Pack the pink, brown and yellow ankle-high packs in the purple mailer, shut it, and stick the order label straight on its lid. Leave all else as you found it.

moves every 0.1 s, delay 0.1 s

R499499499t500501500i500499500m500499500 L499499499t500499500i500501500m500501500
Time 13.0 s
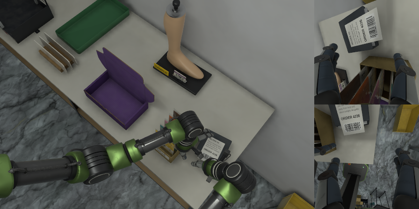C565 R549777307506599509585500447126t500425646i512574647m488574647e500734232 L539790340544588519431546444126t500575645i512426647m488426647e448731303

R501497497500502499500t500509500i500491500m500491500 L501495499500500499500t500491500i500509500m500509500
R505493494499505497500t500512500i500488500m500488500 L504489498501500498500t500488500i500512500m500512500
R511486488497511494500t500511499i500489499m500489499 L507476497502499495500t500489500i500511500m500511500
R518478482496517491500t500510499i500490499m500490499 L509463495503499492500t500489500i500511500m500511500
R526470475494525488500t500511500i500489500m500489500 L509448496504498487500t500489500i500511500m500511500
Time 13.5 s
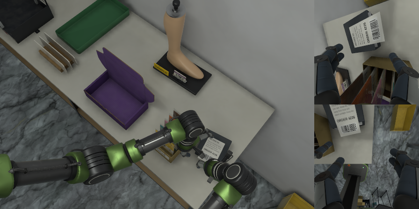C565 R552774305510599507580496441105t500438646i512560647m488560647e500734231 L541785340547586520433549444106t500562646i512439647m488439647e448731302

R532464470493531486500t500512500i500488500m500488500 L508436497504496482500t500489500i500511500m500511500
R535461467493535486500t500512500i500488500m500488500 L502429500502493478500t500489500i500511500m500511500
R536459466494537486500t500512500i500488500m500488500 L493430502499490476500t500489500i500511500m500511500
R537459465495539488500t500512500i500488500m500488500 L479437507493487475500t500489500i500511500m500511500
R537460466496540489500t500512500i500488500m500488500 L466447511488484475500t500489500i500511500m500511500
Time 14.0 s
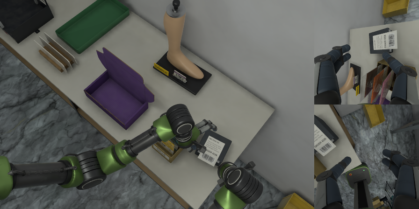C565 R566759292528595489543477413070t500456645i512543647m488543647e500736228 L543759339566570528454566441072t500545646i512456647m488456647e441737300

R537460466498540490500t500512500i500488500m500488500 L450459515484481477500t500489500i500512500m500512500
R536460467499539490500t500512500i500488500m500488500 L437469519481479479500t500496499i500503499m500503499
R536460467501539490500t500512500i500488500m500488500 L428476521479478482500t500488497i500510498m500510498
R535461467502540491500t500512500i500488500m500488500 L424480522478478483500t500496499i500503499m500503499
R536461466503540491500t500506500i500495500m500495500 L423481523477478484500t500489498i500509499m500509499
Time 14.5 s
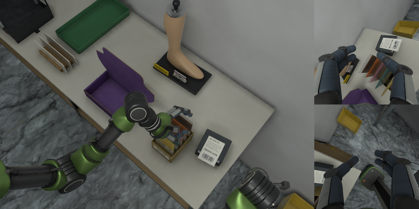C565 R582743278529591470485474405033t500475646i512525647m488525647e505732229 L520743346577555534495557418044t500530644i512469646m488469646e422747299

R536461466503540490500t500507498i500494499m500494499 L423482523476478485500t500502501i500499501m500499501
R534463468503537490500t500504500i500496500m500496500 L424481523476478486500
R531467471504533491500t500505499i500496499m500496499 L424481522476478486500
R525473476503526493500t500513495i500490496m500490496 L428482521478479487500
R518480482503519494500t500502500i500498500m500498500 L435484519480481488500
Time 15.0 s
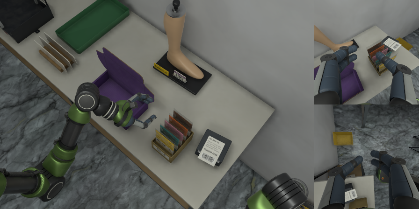C565 R597728265521590462435484426016t500484645i512517646m488517646e514724231 L488735356576551540532524408044t500531645i512470647m488470647e402753293

R510487489501512496500t500506498i500494499m500494499 L448487515484485490500
Rt500494503i500504502m500504502 L462491511488489492500
Ri500502501m500502501 L477495507492493495500
L489497503
Ri500501501m500501501
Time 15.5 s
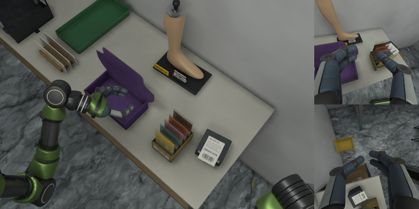C565 R601724261519590460424488436013t500485645i512515646m488515646e518720231 L470731362575550544550500413044t500531645i512470647m488470647e395755288

hold
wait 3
R499499498 L498499499
R498499498
hold
hold
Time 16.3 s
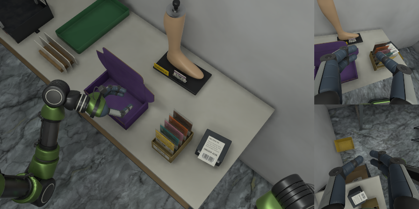C565 R600724261519590460424488436015t500484645i512515647m488515647e518720231 L469730362575550544551500414044t500531645i512470647m488470647e395755288

hold
hold
B499505501
B498513502
B497523503
B496532503
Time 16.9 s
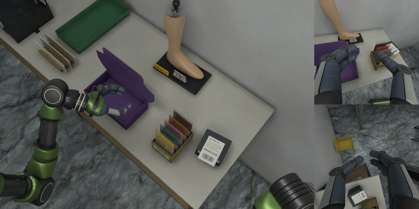C565 R599724263519590460425488435015t500484645i512515647m488515647e516720233 L468730363574550544551500414044t500531645i512470647m488470647e393755289

B494541505
L496500502 B493549506
B492555507
B491560507
R499499499 B490564508
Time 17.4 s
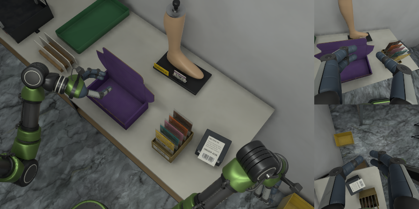C565 R580724284520590461426488434015t500484645i512515647m488515647e500720250 L447730382574550546553500415044t500531645i512470647m488470647e376755304

B490567508
B490570509
B490571509
B490570509
B490567508
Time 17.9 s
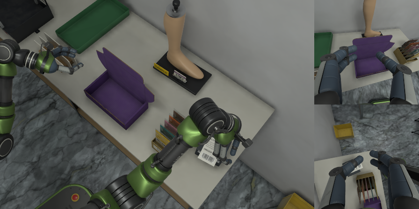C565 R552724314521590461428488432015t500484645i512515647m488515647e474720276 L416730407572550548555500417044t500531645i512470647m488470647e348755327

B490564508
B491560507
B492555507
B493548506
B494540505
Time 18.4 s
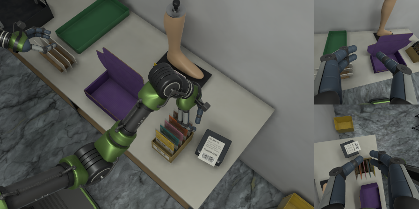C565 R527723339523590462430488430015t500484645i512515647m488515647e449720301 L388730429571550549557500418044t500531645i512470647m488470647e322755348

B496532504
B497524503
B498514502
hold
hold
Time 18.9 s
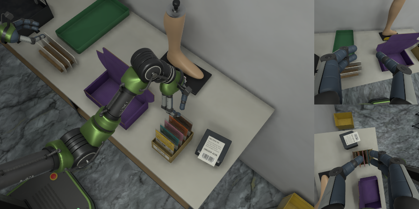C565 R516723350523589462430488429015t500484645i512515647m488515647e437720312 L376730438571550550558499419044t500531645i512470647m488470647e309755358

hold
hold
hold
hold
R498500500 L498501500
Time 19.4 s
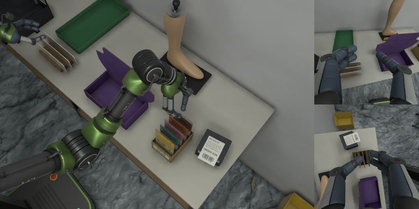C565 R517724349523590462431488429015t500484645i512515647m488515647e437720312 L377730438570550550558500419044t500531645i512470647m488470647e309755357

R499505499e501505500 L499505499e501506501
R500514498e501513500 L500513498e501514501
R500524498e500522500 L500523498e500522500
R500531499e499527499 L500530499e500526498
R499530499e499528499 L499531500e500527498
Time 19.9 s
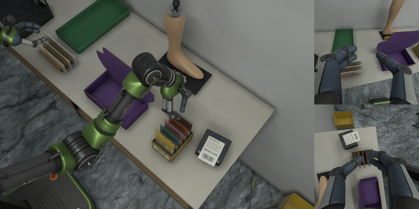C565 R517729349523590462431488429015t500484645i512515647m488515647e437724312 L377736438570550550558500419044t500531645i512470647m488470647e309758357

R499528499e500527500 L499528500e500527500
R499526499e500526500 L499527499e500527501
R499526499e501526501 L499525498e501527502
R499521499e502524502 L500521498e501527505
R499513499e502517502 L500513499e502520506
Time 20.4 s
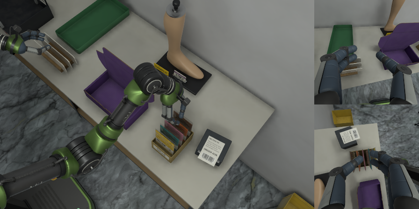C565 R517741349523590462431488429015t500484645i512515647m488515647e437736311 L377748438570550550558500419044t500531645i512470647m488470647e309770356

hold
hold
hold
hold
hold
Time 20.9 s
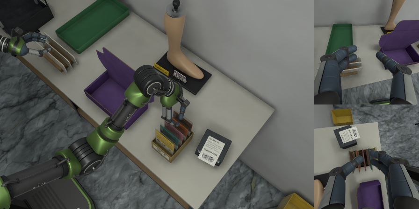C565 R516743349523590462431488429015t500484645i512515647m488515647e437740312 L377750438570550550558500419044t500531645i512470647m488470647e309775358

L499500499
R499501500 L497500497
R497502502 L492500493
R495505504 L486500487
R493509505 L481500481
R493513505 L478500478
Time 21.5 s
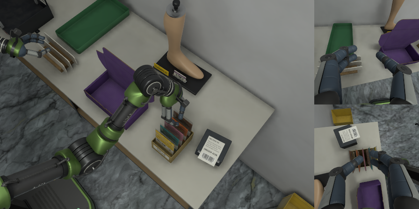C565 R516744350523590462431488429015t500484645i512515647m488515647e437741312 L375750436570550550558500419044t500531645i512470647m488470647e308775356

R494516504 L479500479500499500500
R496516503 L483500484
R498513501 L490500490
R499509500
hold
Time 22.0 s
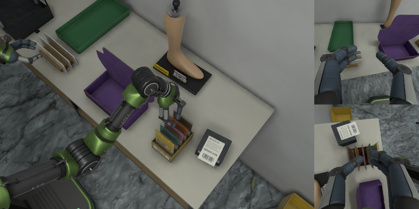C565 R514750352523590462431488429015t500484645i512515647m488515647e434743312 L368751429570550551559500419044t500531645i512470647m488470647e306775347

hold
hold
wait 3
R500499498
hold
hold
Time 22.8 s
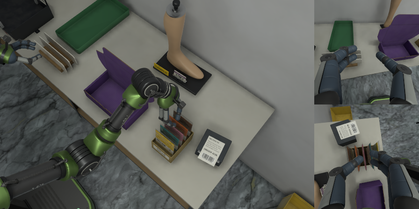C565 R514752352523590462431488429015t500484645i512515647m488515647e434744311 L367751429570550551559500419044t500531645i512470647m488470647e306775347

R500499499
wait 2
R500503500
R500508501
R500515502
R499520503
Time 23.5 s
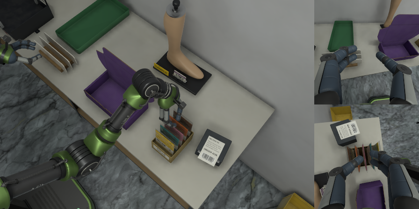C565 R514753352523590462431488429015t500484645i512515647m488515647e434744311 L367751429570550551559500419044t500531645i512470647m488470647e306775347

R499523502
R499523501
R500522500
R500519500
R499515499
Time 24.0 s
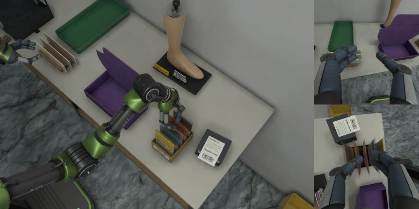C565 R515763353523590462431487429015t500484645i512515647m488515647e431747310 L367751429570550551559500419044t500531645i512470647m488470647e306775347

R499510499
R499506499
hold
Rt500497501
hold
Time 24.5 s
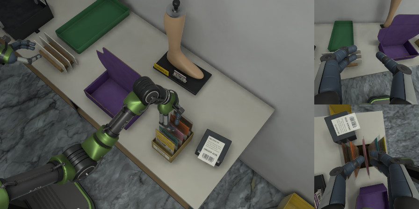C565 R514765353523590462430488429012t500486644i512515647m488515647e430748309 L367751428570550551559500419044t500531645i512470647m488470647e306775347

Rt500495502
Rm500502500
Rt500494502m500503501
Rt500497502i500499500m500502501
Rt500503501i500495500m500497501
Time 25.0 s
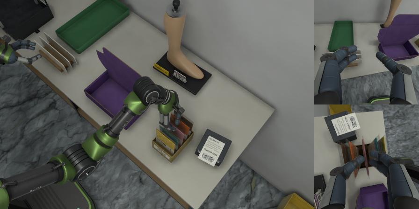C565 R514766353523590462430488429012t500485645i512515647m488513646e430748309 L367751428570550551559500419044t500531645i512470647m488470647e306775347

Rt500504500i500495500m500496500
Rt500505500i500495500m500495500
Rt500505500i500494500m500495500
Rt500504500i500495500m500495500
Rt500502500i500497500m500498500
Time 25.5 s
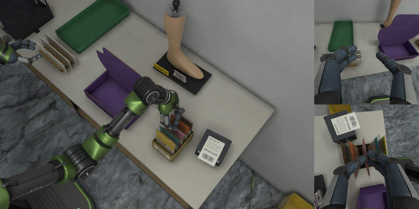C565 R515766353523590462431488429000t500492646i512508647m488508647e430748309 L368751429570550551559500419044t500531645i512470647m488470647e306775347

Rt500503498i500498498m500497498
Rt500506496i500496497m500495497
Rt500508496i500494497m500494497
Ri500495498
hold
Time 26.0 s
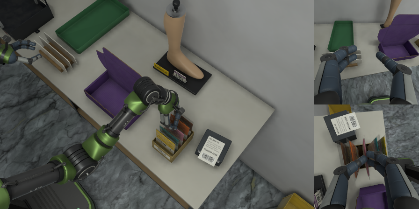C565 R515766353523590462431488429000t500493645i512507646m488507646e430748309 L368751429570550551559500419044t500531645i512470647m488470647e306775347

R499499499
hold
hold
R499494499
R499486499
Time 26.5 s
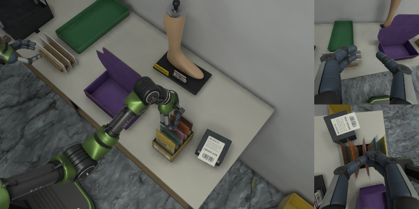C565 R515766353523590462431488429000t500493645i512507646m488507646e430748309 L367751429570550551559500419044t500531645i512470647m488470647e306775347

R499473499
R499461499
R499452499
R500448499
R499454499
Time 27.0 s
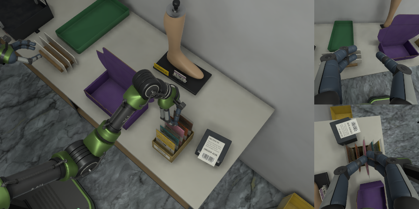C565 R514753353523590462431488429000t500494644i512507646m488507646e433744311 L368751429570550551559500419044t500531645i512470647m488470647e306775347

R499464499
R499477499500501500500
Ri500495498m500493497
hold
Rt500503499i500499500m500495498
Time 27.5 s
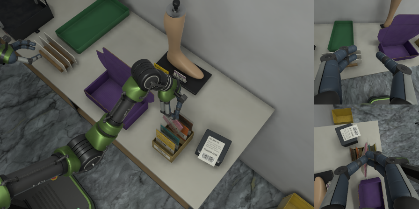C565 R514741353523590462430488430000t500495644i512506646m488507646e437738315 L367751429570550551559500419044t500531645i512470647m488470647e306775347

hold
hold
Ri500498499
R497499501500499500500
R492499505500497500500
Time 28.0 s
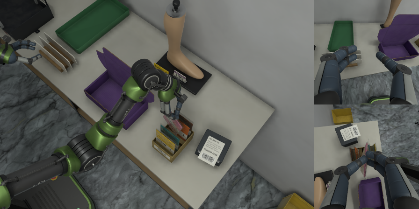C565 R514741353523590462430488430000t500494645i512506646m488506646e437738315 L367751429570550551559500419044t500531645i512470647m488470647e306775347

R483499513500494500500
R472499523500490500500
R460499533500486500500
R449499542500480500500
R441499547500475501500
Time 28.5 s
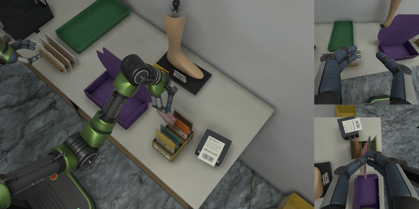C565 R505741362527590465439488421000t500494645i512506646m488506646e432740317 L368751428570550551559500419044t500531645i512470647m488470647e306775347

R436499548499470501500
R434498546499466501500
R434499543498463500500t500505498
R436501540497461500500i500497499m500495498
R441506537495460500500t500506497i500496498m500494497
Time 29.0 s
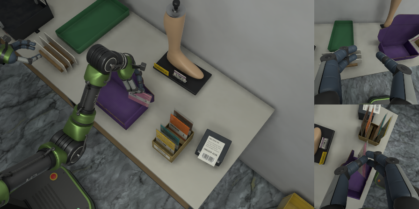C565 R478741382540589479481485403000t500494645i512506646m488506646e419746322 L367751429570550551559500419044t500531645i512470647m488470647e306775347

R447512534492460499500
R454520530490460497500
R460525527488461495500i500496499
R464529525487462494500
R466532523486465493500
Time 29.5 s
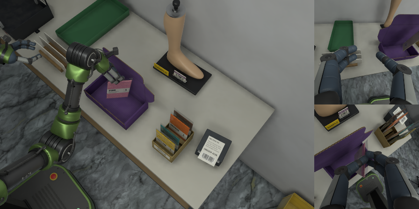C565 R458748396552585494536472411000t500495644i512506646m488506646e408750323 L367751429570550551559500419044t500531645i512470647m488470647e306775347

R468535522485469491500
R471540521484476489500
R474544520483484487500
R476547519484491485500
R478548517485495486500
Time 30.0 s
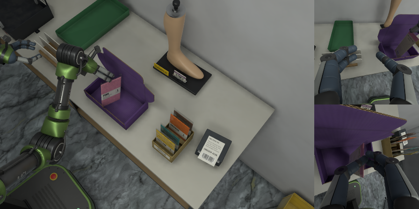C565 R446764406566575497558447439000t500495644i512507646m488506646e399753323 L367751429570550551559500419044t500531645i512470647m488470647e306775347

R479553515486496489500i500492497m500494498
R484561512487495496500t500501500i500486496m500495498
R490556513490493503500
R490539513495492508500t500505498i500493497
R486531510497492511500
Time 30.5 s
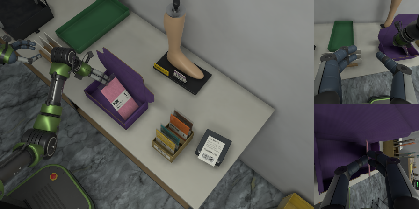C565 R438783413574566490556431455000t500495644i512510647m488510647e392752326 L368751429570550551559500419044t500531645i512470647m488470647e306776347

R486528507498492512500
R488526506498493511500
R492524506497495510500i500495499m500492498
R495520505497496508500
R497515503498497506500t500510495i500497500
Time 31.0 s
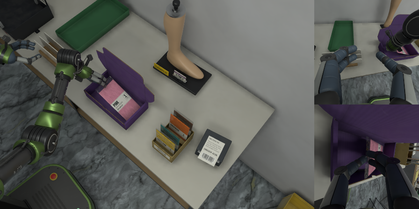C565 R433795416564576493570438464000t500493645i512509647m488511647e393749329 L367751429570550551559500419044t500531645i512470647m488470647e306775347

R498509502500498504500
hold
hold
hold
Ri500499499m500491497
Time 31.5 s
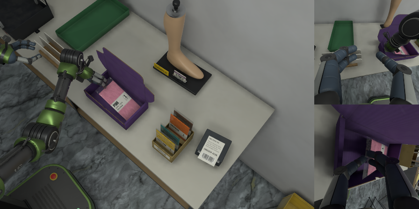C565 R432799417562578493573440467001t500491646i512508647m488511648e394747330 L367751429570550551559500419044t500531645i512470647m488470647e306775347

hold
Rt500510495m500493498
Rt500504498i500499500m500497499
Rt500499500i500500501m500501500
R499498499t500498500i500502500m500502500
R498496500t500497500i500503500m500504500
R496493502t500497499i500504499m500505500
R493490505t500494500i500506500m500506500
R492483506501501500500t500495500i500505500m500502500
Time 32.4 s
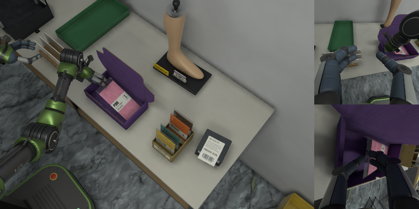C565 R432798418561579494573441467008t500488646i512512647m488515647e394747330 L367751429570550551559500419044t500531645i512470647m488470647e306775347

R494476505502502500500t500497500i500503500
R504469497505505499500m500498499
R516466487509509498500
R532468473514514496500
R546470462517519495500
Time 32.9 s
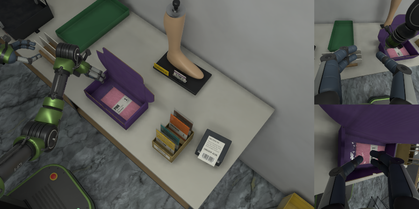C565 R431788419561579495571442460016t500483646i512516647m488516647e393747330 L367751429570550551559500419044t500531645i512470647m488470647e306775347

R555473454518523495500
R559475450518525495500
R559476449517526495500
R557477450516527495500
R551476452516528497500
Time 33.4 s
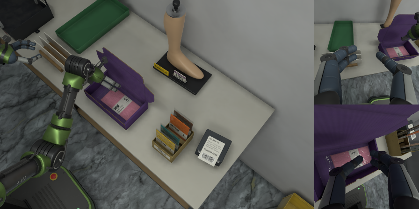C565 R453777401565576494550452427016t500483646i512516647m488516647e399758316 L367751429570550551559500419044t500531645i512470647m488470647e306775347

R545476455516530498500
R540476459517533500500
R538476463517535501500
R542476467516536503500
R550475471514536503500
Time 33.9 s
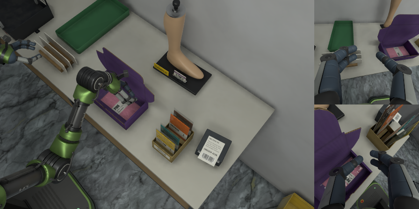C565 R473767383561578484510472404016t500483646i512516647m488516647e405761309 L367751429570550551559500419044t500531645i512470647m488470647e306775347

R560475473512535504500
R569475475510535504500
R574475476508534505500
R575476476507533505500
R569480477505530506500
